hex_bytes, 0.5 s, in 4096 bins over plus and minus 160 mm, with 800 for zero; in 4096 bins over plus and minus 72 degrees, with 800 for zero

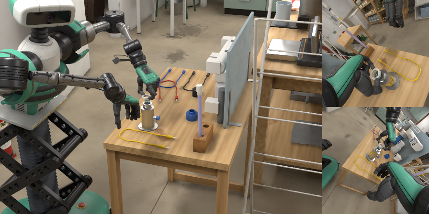R -150 842 1504, 0 100 -1, 44 1 90, 59, tips 15 10 124, 21 84 125, 4 84 125, -12 85 122, -27 84 111. L -72 864 1732, 0 100 -1, -65 1 76, 18, tips 17 -23 106, 17 -69 108, 6 -45 63, -10 -42 56, -22 -41 51. Base. Camera 1760, -1 46 89, 100 2 0

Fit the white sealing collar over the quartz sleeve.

8008008008008008006218008008008008008008008008008008008008008008007E27E786D800800800F72800800800800800800800800800800800800800800800800800800
